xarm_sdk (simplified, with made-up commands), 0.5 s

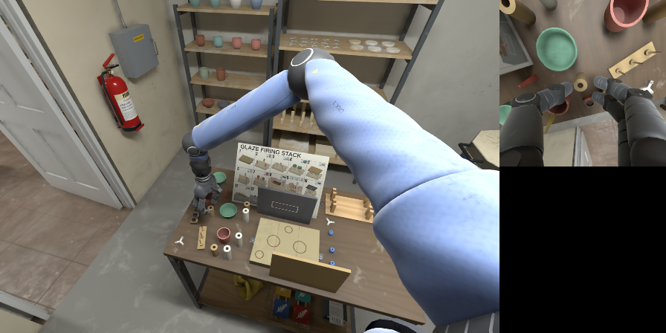R 782 0 86, -1 -1 -100, -65 76 0, 35, tips 0 -29 176, 15 28 178, -15 28 178. Base. Camera 139 -24 906, 71 -18 -68, -25 -97 0
arm.set_servo_cartesian([781.6, -0.1, 86.2, 179.9, -0.5, -139.6])
arm.set_gripper_position(197)
arm.move_thumb(0.0, -29.4, 176.3)
arm.move_index(15.2, 28.4, 178.0)
arm.move_middle(-15.2, 28.4, 178.0)
base.move(0.0, 0.0, 0.0)

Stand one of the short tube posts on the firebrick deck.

arm.set_servo_cartesian([783.3, -2.9, 53.5, 179.8, -0.6, -139.6])
arm.set_gripper_position(196)
arm.move_thumb(0.0, -29.7, 176.4)
arm.move_index(15.2, 28.2, 178.1)
arm.move_middle(-15.2, 28.2, 178.1)
base.move(0.0, -0.1, 0.0)
